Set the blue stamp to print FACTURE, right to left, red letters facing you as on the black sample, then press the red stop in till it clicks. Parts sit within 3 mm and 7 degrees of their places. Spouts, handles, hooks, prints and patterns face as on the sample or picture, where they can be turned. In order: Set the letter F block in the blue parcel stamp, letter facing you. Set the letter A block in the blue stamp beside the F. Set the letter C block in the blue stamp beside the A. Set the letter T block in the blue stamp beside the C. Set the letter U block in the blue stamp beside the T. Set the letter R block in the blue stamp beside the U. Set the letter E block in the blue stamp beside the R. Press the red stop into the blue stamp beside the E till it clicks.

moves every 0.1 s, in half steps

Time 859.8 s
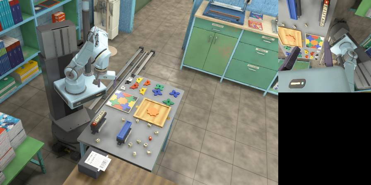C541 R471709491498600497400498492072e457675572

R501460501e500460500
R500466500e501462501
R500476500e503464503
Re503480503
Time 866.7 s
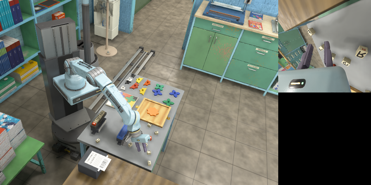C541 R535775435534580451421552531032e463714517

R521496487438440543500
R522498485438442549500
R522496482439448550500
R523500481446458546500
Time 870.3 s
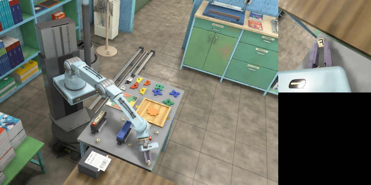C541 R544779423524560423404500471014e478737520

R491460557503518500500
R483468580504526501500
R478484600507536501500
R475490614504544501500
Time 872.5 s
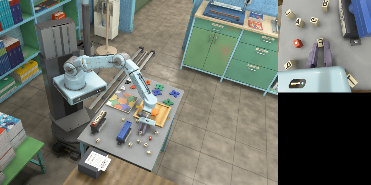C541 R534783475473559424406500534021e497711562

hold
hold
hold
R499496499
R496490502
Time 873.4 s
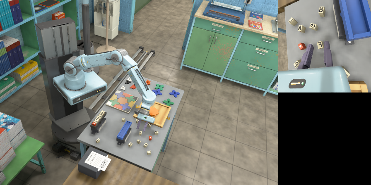C541 R531776476476566429410511541031e492702561

R499486504524540440500
R503490503526546440500
R506492503531550444500
R509496503532554448500
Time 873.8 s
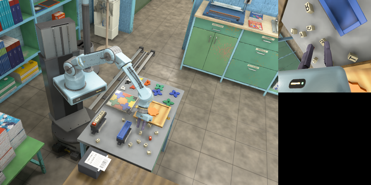C541 R532774477489586450440534572031e482695552

R507496501537556452500
R510498501538556456500
R508498500540558461500
R508500500543560466500
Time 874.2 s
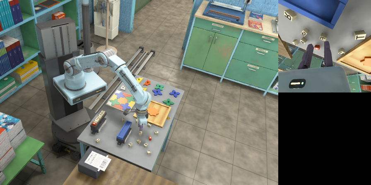C541 R534773478505597478489522597031e475696541

R510504498543556472500
R511508497537548478500
R508510497526532486500
R504512498513514495500
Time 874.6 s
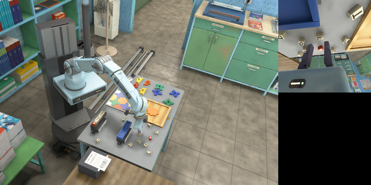C541 R536774477519598501526494596031e472701532

R503510500
hold
hold
hold
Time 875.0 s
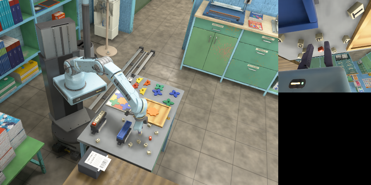C541 R536775477519598502527493596031e472702532

R501510499499502499500
R504520498499504499500
R506526500
R504524498
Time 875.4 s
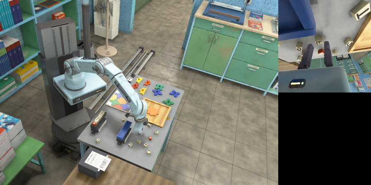C541 R537779477519598501529493596031e473704531

R501520499
R501514499
hold
hold
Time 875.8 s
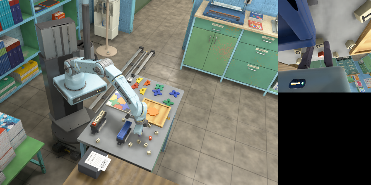C541 R537782476520598501529493596031e473705530

R500500500
hold
R500500500500500500484
hold
hold
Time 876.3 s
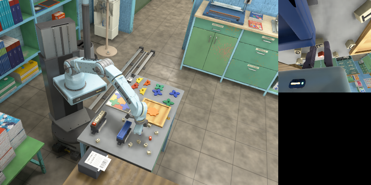C541 R537782476520598501529493596021e473705531

hold
hold
hold
R500500500500500500492
R500494500
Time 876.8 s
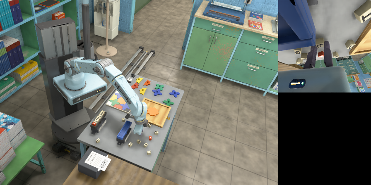C541 R537782476520598501529493596020e473705530

R500480500500504500500
R492448500500516500500
R483418501499534501500
R472416501500566503500
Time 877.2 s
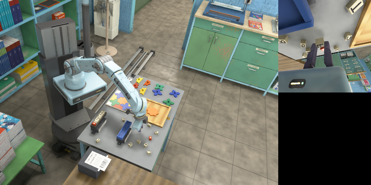C541 R535771476519598498542494591020e472699534

R465436500501592501500
R462456497503602500500
R459468497501602499500
R456480497500604497500
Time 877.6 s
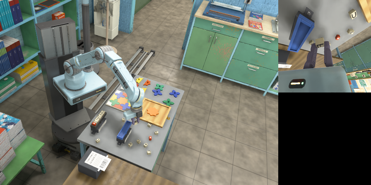C541 R527760476514598487591492540020e471689544

R453486497498606496500
R455502499498594496500e521490542
R459518503498580496500
R475518506500548497500
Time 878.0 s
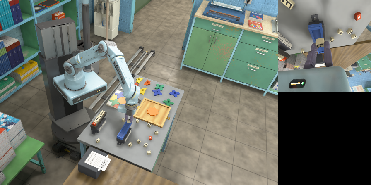C541 R518759476507598480596489476020e475686554

R490514505
R499508501500502500500
hold
hold
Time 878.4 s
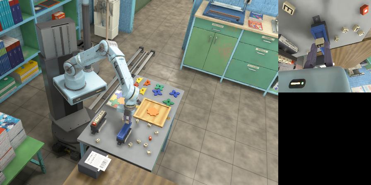C541 R516762477505598479592488463020e476686555

hold
R504504504
R507508507
R507512507
R503514506
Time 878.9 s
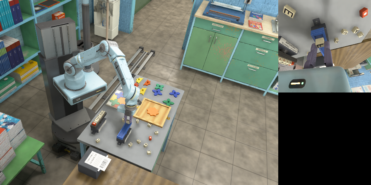C541 R517763478505598479592488463020e477687555

R502510504
R501504501
R499502501
R497504503
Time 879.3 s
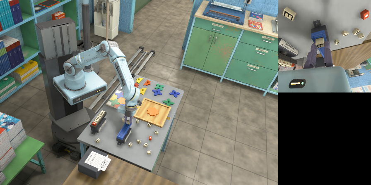C541 R517765478505598479592488463020e477687555

R500506503
R501510501
R501508501
hold
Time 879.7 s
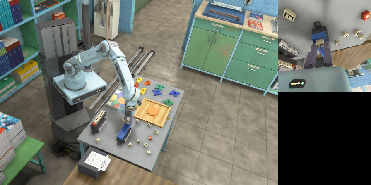C541 R517766479505598479592488463020e477687555

hold
R500500500
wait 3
R500500500500500500510
hold
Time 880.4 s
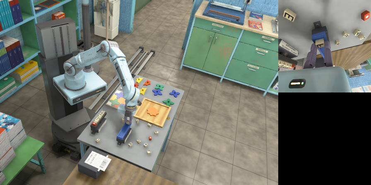C541 R517766479505598479592488463023e477687555

hold
hold
R500498500
R500494500
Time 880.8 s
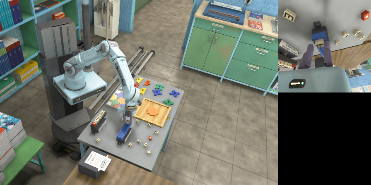C541 R517766479505598479592488463030e477687555

R508482494500492500500
R526466481497472500500
R546466463493446502500
R562490448489420503500
